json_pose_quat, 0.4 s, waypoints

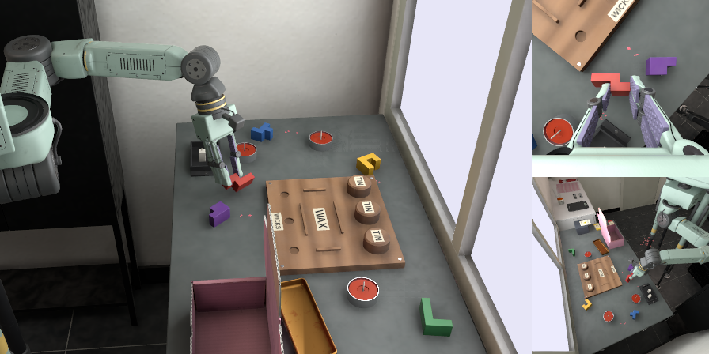R 635 90 820, 9 -33 -94, -94 -33 2, 30. Base. Camera 237 -954 1672, 33 72 -61, 91 -42 0
{"arm": {"position": [0.635, 0.090, 0.820], "rotation": [0.108, 0.805, -0.568, 0.134], "gripper": 0.030}, "base": [0.000, 0.000, 0.000]}

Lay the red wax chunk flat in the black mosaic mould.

{"arm": {"position": [0.634, 0.097, 0.811], "rotation": [0.197, 0.754, -0.575, 0.250], "gripper": 0.023}}
